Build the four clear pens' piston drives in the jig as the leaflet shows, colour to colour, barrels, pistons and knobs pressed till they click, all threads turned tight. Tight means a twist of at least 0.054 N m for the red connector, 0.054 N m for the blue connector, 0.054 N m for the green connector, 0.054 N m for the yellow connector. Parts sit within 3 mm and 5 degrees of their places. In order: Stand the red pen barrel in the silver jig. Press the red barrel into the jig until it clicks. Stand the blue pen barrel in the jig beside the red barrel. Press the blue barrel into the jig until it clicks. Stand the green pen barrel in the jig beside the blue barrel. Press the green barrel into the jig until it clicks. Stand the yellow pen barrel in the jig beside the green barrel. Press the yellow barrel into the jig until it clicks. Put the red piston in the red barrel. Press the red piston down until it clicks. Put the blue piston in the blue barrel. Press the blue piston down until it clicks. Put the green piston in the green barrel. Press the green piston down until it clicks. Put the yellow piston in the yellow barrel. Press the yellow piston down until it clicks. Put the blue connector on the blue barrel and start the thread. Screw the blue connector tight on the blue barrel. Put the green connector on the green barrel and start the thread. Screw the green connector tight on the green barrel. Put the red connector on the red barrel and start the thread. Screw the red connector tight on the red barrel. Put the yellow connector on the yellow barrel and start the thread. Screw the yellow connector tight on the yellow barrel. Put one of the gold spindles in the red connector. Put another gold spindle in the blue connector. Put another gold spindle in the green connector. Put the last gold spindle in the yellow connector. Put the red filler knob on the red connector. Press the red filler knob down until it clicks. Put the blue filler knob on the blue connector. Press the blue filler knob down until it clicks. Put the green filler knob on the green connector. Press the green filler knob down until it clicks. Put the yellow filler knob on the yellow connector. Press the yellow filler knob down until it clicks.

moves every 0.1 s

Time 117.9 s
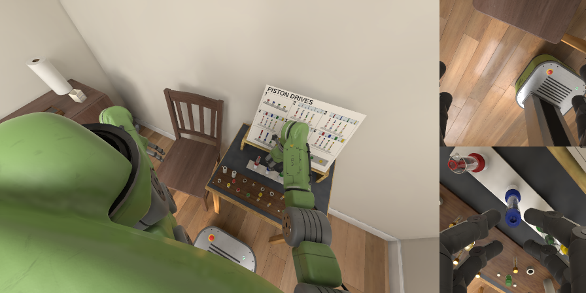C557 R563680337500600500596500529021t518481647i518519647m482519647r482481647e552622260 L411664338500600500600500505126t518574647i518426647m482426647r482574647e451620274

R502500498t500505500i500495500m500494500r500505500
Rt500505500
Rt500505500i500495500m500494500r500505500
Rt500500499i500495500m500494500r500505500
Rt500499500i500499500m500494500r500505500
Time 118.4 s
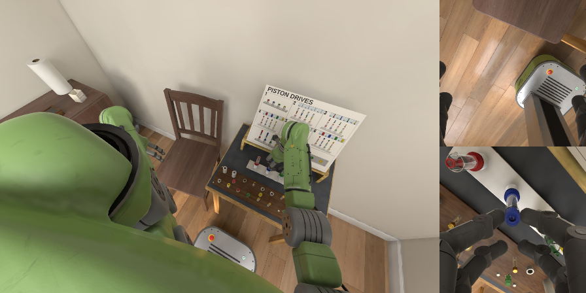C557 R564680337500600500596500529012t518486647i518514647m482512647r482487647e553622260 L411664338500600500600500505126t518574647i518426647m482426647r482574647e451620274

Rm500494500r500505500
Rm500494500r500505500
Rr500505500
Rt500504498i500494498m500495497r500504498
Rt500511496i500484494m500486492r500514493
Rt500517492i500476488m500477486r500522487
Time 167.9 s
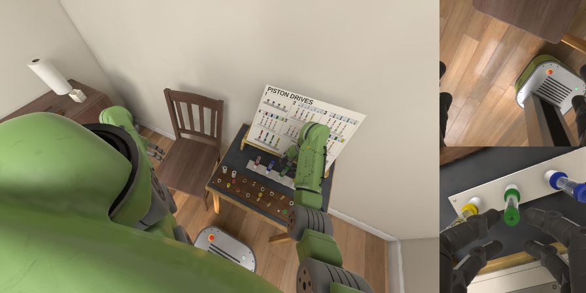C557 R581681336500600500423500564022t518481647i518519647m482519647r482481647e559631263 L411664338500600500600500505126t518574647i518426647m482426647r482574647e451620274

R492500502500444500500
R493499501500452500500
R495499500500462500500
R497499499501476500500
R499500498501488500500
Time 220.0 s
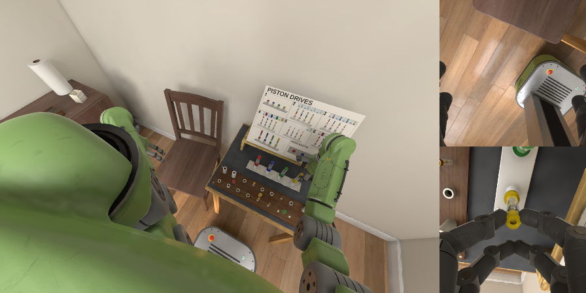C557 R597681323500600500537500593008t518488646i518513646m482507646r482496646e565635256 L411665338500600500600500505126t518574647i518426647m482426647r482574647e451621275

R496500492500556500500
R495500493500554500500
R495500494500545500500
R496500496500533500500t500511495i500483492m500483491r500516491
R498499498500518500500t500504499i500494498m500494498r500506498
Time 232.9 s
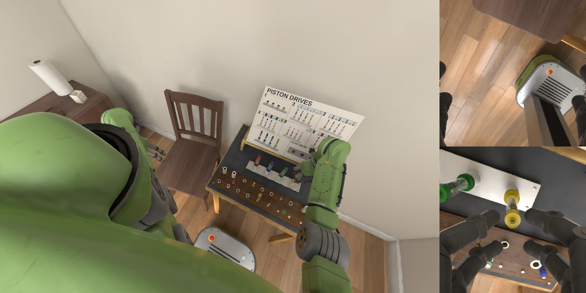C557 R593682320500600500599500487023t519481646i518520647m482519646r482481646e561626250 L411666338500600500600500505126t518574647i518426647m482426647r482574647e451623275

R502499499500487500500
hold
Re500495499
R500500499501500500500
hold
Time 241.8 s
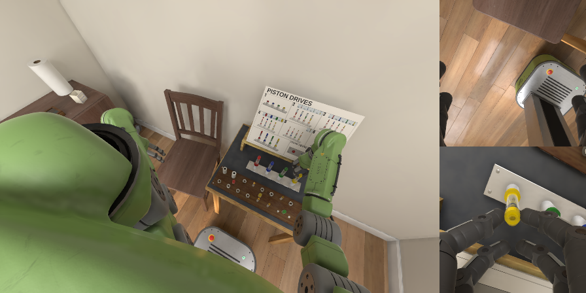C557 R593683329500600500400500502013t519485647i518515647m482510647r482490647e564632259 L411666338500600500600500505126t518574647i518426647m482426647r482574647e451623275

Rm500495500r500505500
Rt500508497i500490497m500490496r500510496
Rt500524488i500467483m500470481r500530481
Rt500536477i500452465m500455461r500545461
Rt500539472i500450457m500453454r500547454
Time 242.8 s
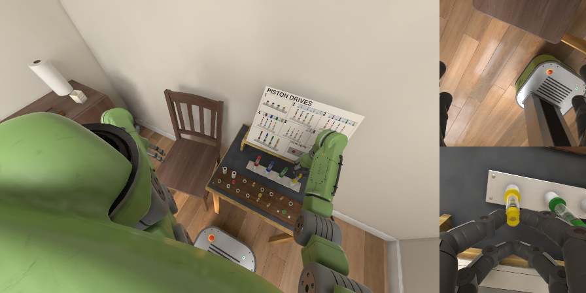C557 R594683329500600500404500527007t519489645i518512645m482504645r482495645e564632259 L411666338500600500600500505126t518574647i518426647m482426647r482574647e451623274

R507500495500549500500
R507501493500552500500
R505502492500552500500
R504503491500552500500
R503503491500552500500
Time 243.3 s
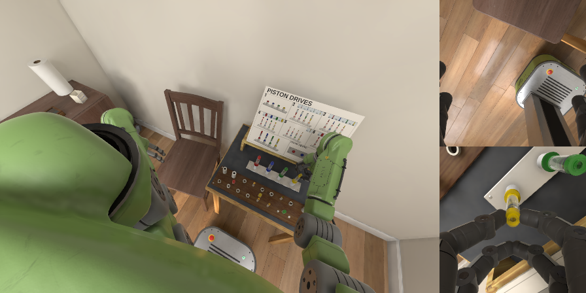C557 R598683326500600500473500596007t518489645i518512645m482504645r482495645e565634257 L411666338500600500600500505126t518574647i518426647m482426647r482574647e451623275

R501503490500553500500
R500503490500553500500
R498503491500553500500
R496503491500551501500
R496503493500542500500
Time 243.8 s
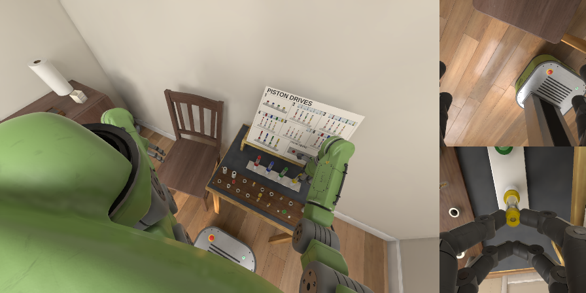C557 R597683322500600501563499578007t518489645i518512645m482504645r482495645e564637254 L412666338500600500600500505126t518574647i518426647m482426647r482574647e451623275

R497503495499531500500
R498503497499517500500
R500503498
hold
hold
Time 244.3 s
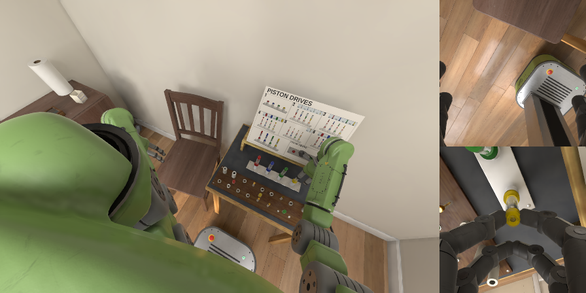C557 R596683321500600501578500563007t518489645i518512645m482504645r482495645e564638253 L412666338500600500600500505126t518574647i518426647m482426647r482574647e451623275

R500500498t500520489i500470483m500472482r500528482
R500498499t500499500i500499500m500499500r500501500
R500498499i500501500m500501500r500499500
R500497499t500499500i500501500m500501500r500499500
Rt500499499i500501499m500501499r500499499
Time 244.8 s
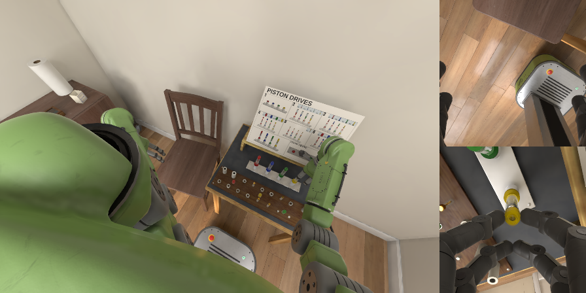C557 R596683321500600500578500563012t518486646i518515646m482507646r482493646e563638253 L411666338500600500600500505126t518574647i518426647m482426647r482574647e451623275

R500497499500498500500t500498499i500502499m500501499r500499499
R501492500500488500500t500494500i500506500m500509500r500491500
R502486501500478500500t500496501i500504501r500492501
R498480502500473500500t500499501i500501501
R492477502500472500500t501502501i500498501m500504501r500496501
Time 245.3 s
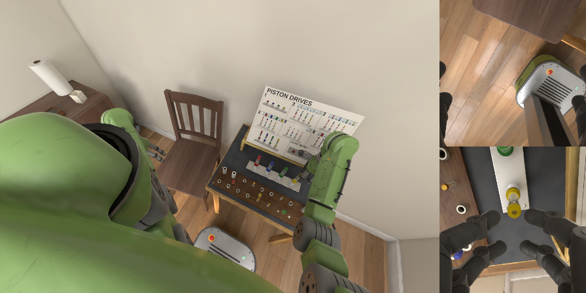C557 R596676322500600500554500584021t518482646i518519646m482515646r482485646e564636255 L411666338500600500600500505126t518574647i518426647m482426647r482574647e451623275

R477480502500472500500
R463488501500473500500
R453497500500472500500m500501500
R449504500500472500500
R448511501500472501500
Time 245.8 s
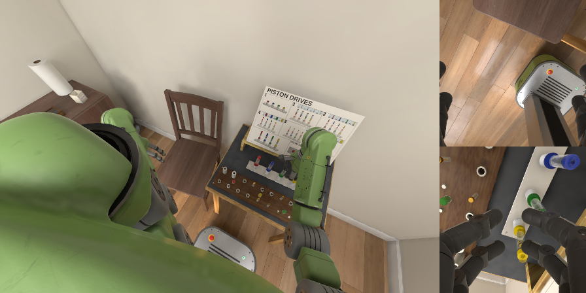C557 R574673323501600501505499600017t519483647i518517647m482517646r482483646e556635253 L411666338500600500600500505126t518574647i518426647m482426647r482574647e451623275

R448517501500473501500
R451523501500473501500
R454527501500473500500
R460531501500472500500
R467534501500472501500
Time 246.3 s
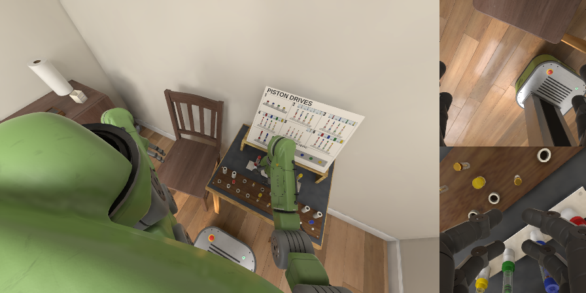C557 R549687324501600500455501589017t519483647i518517647m482517646r482483646e548640249 L412666338500600500600500505126t518574647i518426647m482426647r482574647e451623275

R478533501500473501500
R487528501501474501500
R494521502501477501500
R498516501501482500500
R500510500501490500500
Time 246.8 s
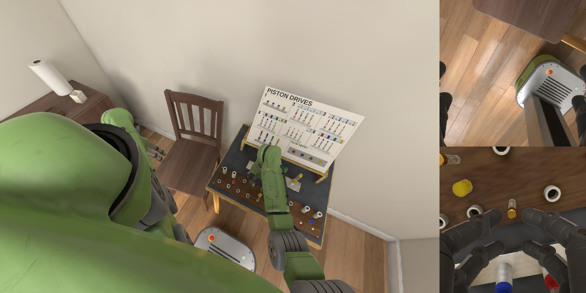C557 R544700325500600500424500565017t519483647i518517647m482517646r482483646e546642248 L412666338500600500600500505126t518574647i518426647m482426647r482574647e451623275

R500505499
hold
hold
hold
R501500498
R500501498t500503500i500497500m500498500r500502500
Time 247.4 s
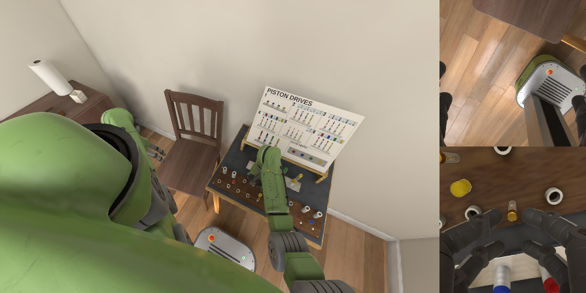C557 R544701325500600500422500563017t519483647i518517647m482517646r482483646e546642248 L412666338500600500600500505126t518574647i518426647m482426647r482574647e451623275

Rt500505500i500495500m500496500r500505500
R500500499t500505500i500494500
R501500499t500505500i500494500m500496500r500505500
Rt500505500i500494500m500496500r500505500
Rt499500500i500499499m500496500r500505500
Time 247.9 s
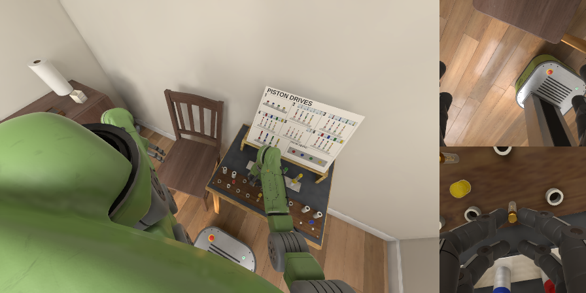C557 R544702325500600500422500563006t519489647i518512648m482512646r482490647e546642248 L412666338500600500600500505126t518574647i518426647m482426647r482574647e451623275

Rm500496500r500505500
Rm500496500r500505500
Rm500496500
Rm500495500
Rt501503499i500496499m500497499r500504498
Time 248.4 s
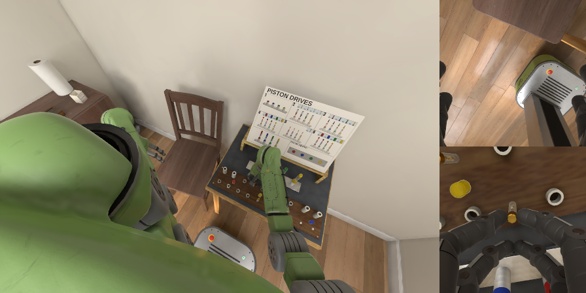C557 R544702325500600500422500563008t518488647i518512646m482507647r482494647e546642248 L412666338500600500600500505126t518574647i518426647m482426647r482574647e451623275

Rt501507497i500492497m500493496r500509496
Rt500510496i500487495m500488494r500514493
Rm500488494
Ri500487494
Rm500488494
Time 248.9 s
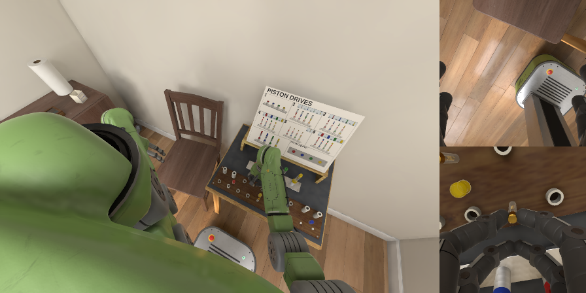C557 R544702325500600500422500563004t518490646i518511646m482507646r482496646e546642248 L412666338500600500600500505126t518574647i518426647m482426647r482574647e451623275

hold
hold
R500493499e500507502
R500485499e500505503
R500472499
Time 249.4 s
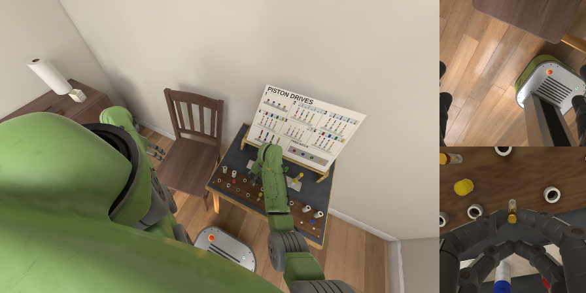C557 R544696325500600501422500563004t518490646i518510646m482507646r482496646e546642248 L412664338500600500600500505126t518574647i518426647m482426647r482574647e451622275

R501460501
R502453505
R504450512
R506453523
R507460532
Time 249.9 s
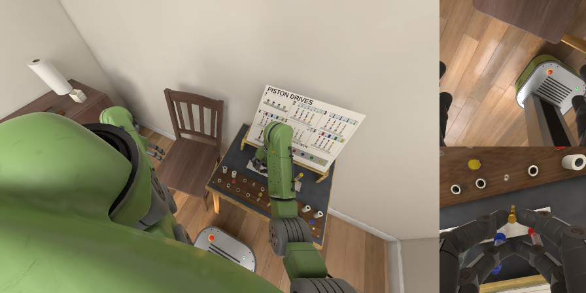C557 R546672333500600501422499563004t518490646i518510646m482507646r482496646e546635257 L412665338500600500600500505126t518574647i518426647m482426647r482574647e451622275

R509469538
R510479538
R508489533
R506497526
R504504517
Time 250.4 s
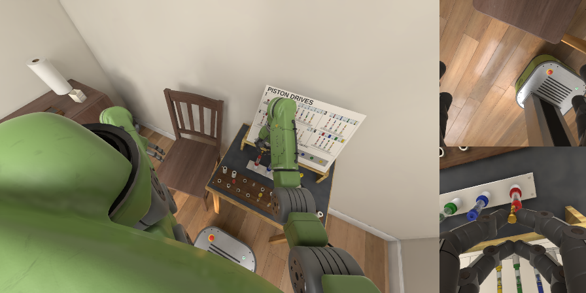C557 R549665350500600500423500563004t518490646i518510646m482507646r482496646e548622275 L412665338500600500600500505126t518574647i518426647m482426647r482574647e451622274

R503508510
R502508503
R501505500
hold
hold
hold
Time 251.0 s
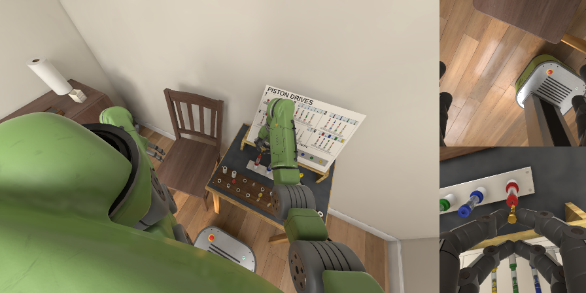C557 R550668353500600500423500563004t518490646i518510646m482507646r482496646e548622277 L411665338500600500600500505126t518574647i518426647m482426647r482574647e451622274

R501504498
R502507498
R501509498
R501509499
R500513498
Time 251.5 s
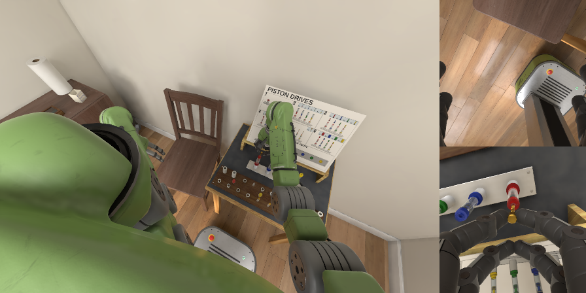C557 R550672352500600500423500563004t518490646i518510646m482507646r482496646e548623276 L411665338500600500600500505126t518574647i518426647m482426647r482574647e451622274

R500514499
R499513499
R499510499
R500506498
R501503498
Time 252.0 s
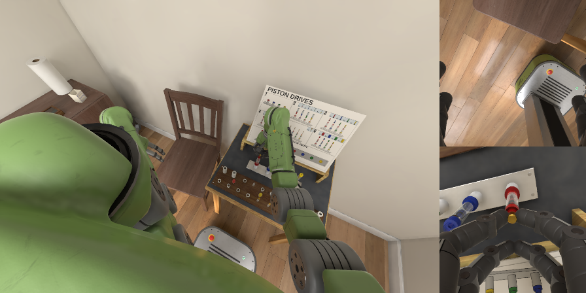C557 R550678352500600500422500563004t518490646i518510646m482507646r482496646e548625275 L411665338500600500600500505126t518574647i518426647m482426647r482574647e451622274

hold
hold
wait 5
R500501499
hold
hold
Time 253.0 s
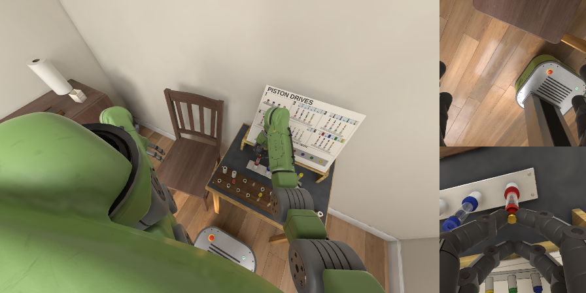C557 R550678353500600500423500563004t518490646i518510646m482507646r482496646e548625276 L412665338500600500600500505126t518574647i518426647m482426647r482574647e451622275

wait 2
R501499498t500506498i500492497m500492497r500508496
Rt500501499i500498499m500498499r500502499
R501499499t500499500i500501500m500501500r500499500
R500497499500498500500t500498500i500501500m500501500r500499500
R499492499500491500500t500498500i500502500m500502500r500498500
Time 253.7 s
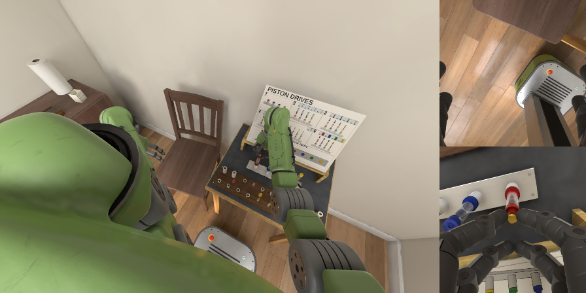C557 R550678353500600500422500562007t518488647i518512646m482508646r482494647e548625276 L412665338500600500600500505126t518574647i518426647m482426647r482574647e451622274

R497487498500483500500t500498500i500502500m500502500r500498500
R491485491500480500500t500495500i500506500m500507500r500492500
R485487481500479500500t500496500i500505500m500507500r500490500
R482493466500479500500i500503500m500506500
R483498453500479500500
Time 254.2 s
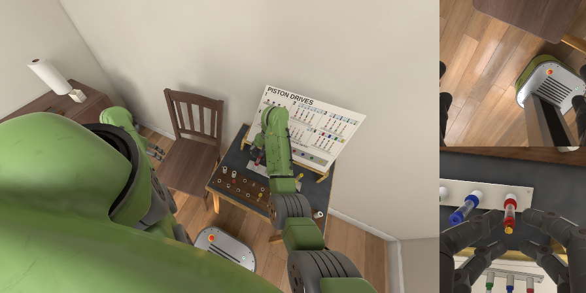C557 R544672345500600501405500532018t518483647i518517646m482515646r482485646e545628269 L411665338500600500600500505126t518574647i518426647m482426647r482574647e451622274

R490505446499479500500m500502500
R499512444499480500500
R504520446499480500500
R505525449499479500500
R503532456499479500500
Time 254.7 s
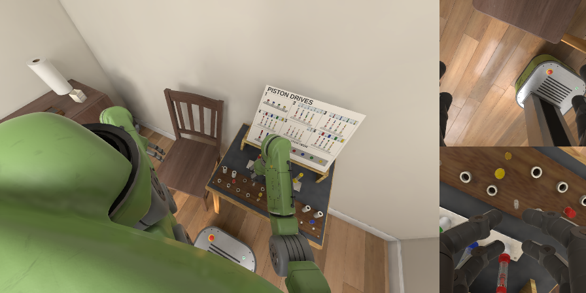C557 R543679318500600501400500494018t518483647i518517646m482517646r482483647e545639243 L412665338500600500600500505126t518574647i518426647m482426647r482574647e451622275

R501536464499479500500
R499535475499479500500
R497531485499480500500
R497524492500483500500
R498517496500487500500
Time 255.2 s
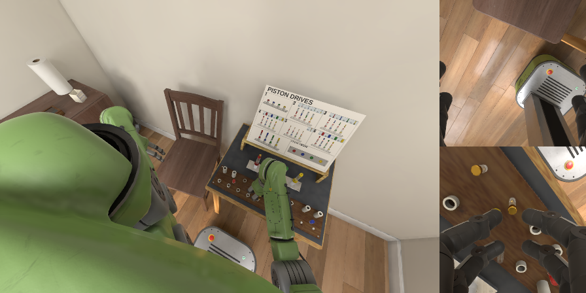C557 R542696306500600500409500458018t518483647i518517646m482517646r482483647e546644230 L412665338500600500600500505126t518574647i518426647m482426647r482574647e451622275

R500510498500493500500
R500506499
hold
hold
hold
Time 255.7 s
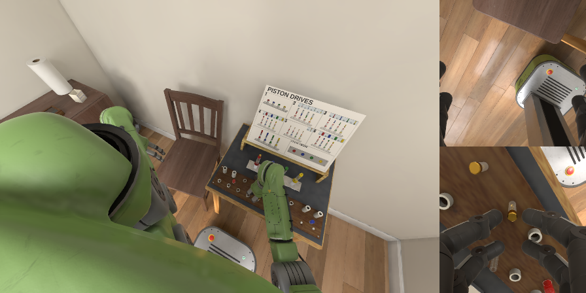C557 R542699306500600500412500452018t518483647i518517646m482517646r482483647e546645230 L412665338500600500600500505126t518574647i518426647m482426647r482574647e451622275

R501501499
R501502499t500503500i500499500m500498500r500503500
Rt500505500i500496500m500496500r500505500
Rm500496500
R500500499t500505500m500496500r500505500
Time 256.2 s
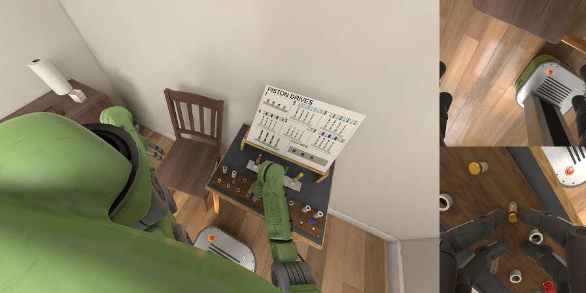C557 R542700306500600500412500453010t518487647i518514646m482514646r482487647e546645230 L412665338500600500600500505126t518574647i518426647m482426647r482574647e451622275

Rt500505500i500496500m500496500r500505500
Rt500505500m500496500r500505500
Rt501500500i500496500m500495500r500505500
Ri500501500m500495500r500505500
Rt500499499m500495500r500504500
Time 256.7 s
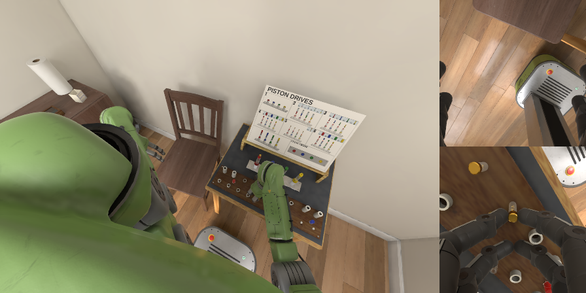C557 R542700306500600500412500452008t519489647i518513647m482508647r482493647e546645230 L412665338500600500600500505126t518574647i518426647m482426647r482574647e451622275

Rt500502499i500499499m500499499r500501499
Rt500506498i500493498m500495497r500506497
Rt500509497i500488496m500490495r500511495
Rt500510496i500485494m500488494r500513493
Rr500512494
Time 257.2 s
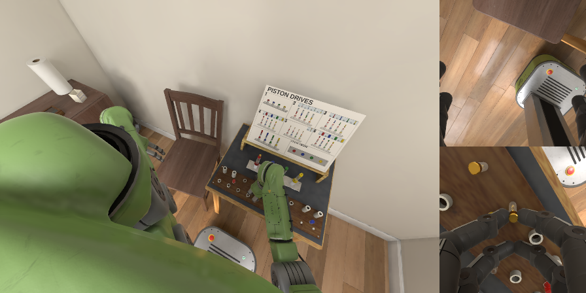C557 R542700306500600500412500452004t519491646i518511646m482507646r482495646e546645230 L412665338500600500600500505126t518574647i518426647m482426647r482574647e451622275

hold
Ri500487495
hold
R501498499
R501493499
R500485499
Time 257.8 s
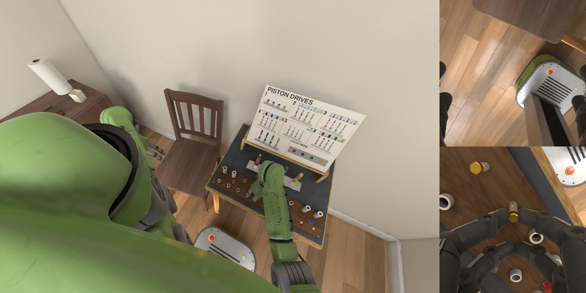C557 R542699306500600500412500452004t519491646i518511646m482507646r482496646e546645230 L412665338500600500600500505126t518574647i518426647m482426647r482574647e451622275

R500472499
R502461501501501500500
R505454508500502500500
R509453516500503500500
R514457527500505500500
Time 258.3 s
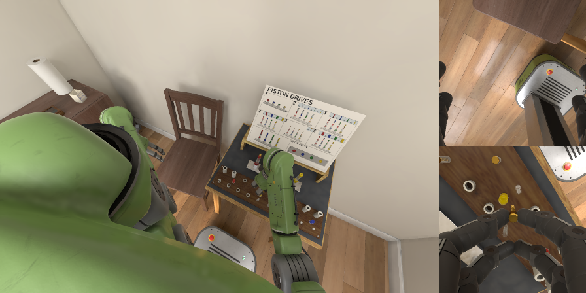C557 R543681309500600501411500454004t519491646i518511646m482507646r482496646e546639236 L412665338500600500600500505126t518574647i518426647m482426647r482574647e451622275

R518464535499505500500
R521471541499505500500
R522478543500506500500
R522485543501506500500
R521491540501505500500
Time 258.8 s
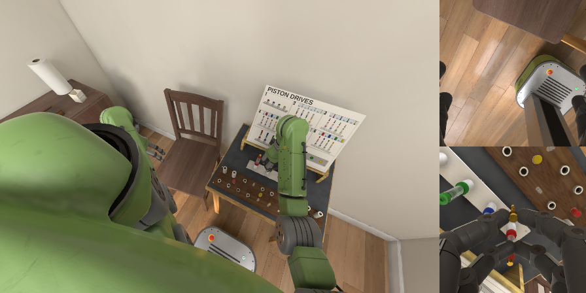C557 R555665331500600499407499464004t519491646i518511646m482507646r482496646e549627259 L412665338500600500600500505126t518574647i518426647m482426647r482574647e451622275

R518497533501504500500
R514501526501504500500
R509505517
R505508510502502499500
R503508504
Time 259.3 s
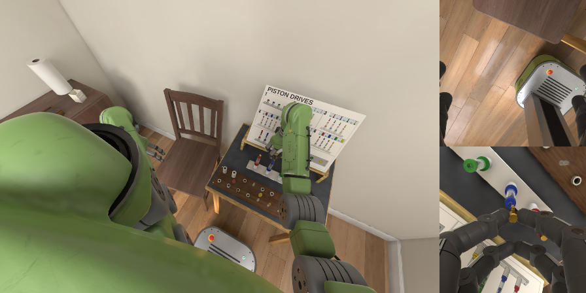C557 R561666344500600500405500470004t519491646i518511646m482507646r482496646e552624270 L411665338500600500600500505126t518574647i518426647m482426647r482574647e451622274

R501505500501500500500
Re501487498
hold
hold
R500503500
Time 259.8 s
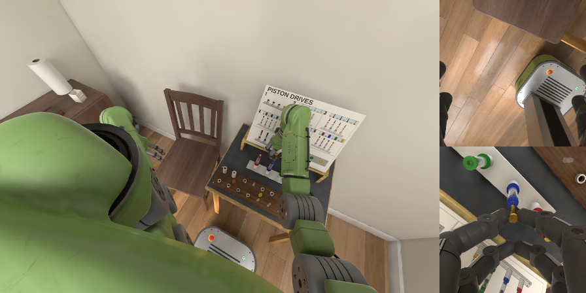C557 R561668345500600500405500470004t519491646i518511646m482507646r482496646e553624270 L411665338500600500600500505126t518574647i518426647m482426647r482574647e451622275

R500507500
R501509499
R501510499
R500512499
R500513499
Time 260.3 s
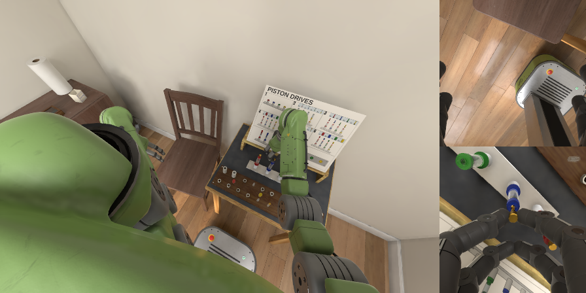C557 R561674345500600500405500470004t519491646i518511646m482507646r482496646e553626270 L411665338500600500600500505126t518574647i518426647m482426647r482574647e451622275

R500513499
R500510499
R501507499
hold
R501501498
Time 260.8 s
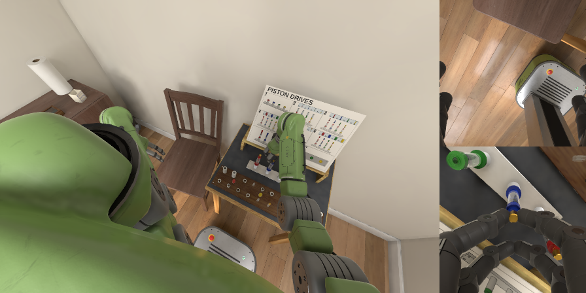C557 R561678346500600500405500470004t519491646i518511646m482507646r482496646e553628270 L411665338500600500600500505126t518574647i518426647m482426647r482574647e451622275

hold
hold
R500500498t500505498i500493497m500494497r500506497
R500499498t500499500i500499500m500499500r500501500
Ri500501500m500501500r500499500
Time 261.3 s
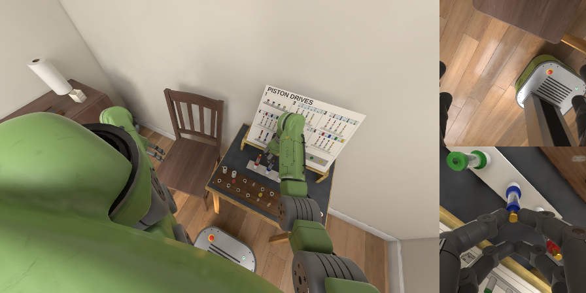C557 R561678346500600500405500470005t519490646i518512646m482507646r482495646e552628270 L412665338500600500600500505126t518574647i518426647m482426647r482574647e451622275

R501498499500501500500t500498500i500502500m500502500r500498500
R501492499500503500500t500498500i500502500m500502500
R501485497500505500500t500497500i500503500m500503500r500497500
R500480490500509500500t500495500i500505500m500507500r500491500
R500479479500514500500i500504500r500491500
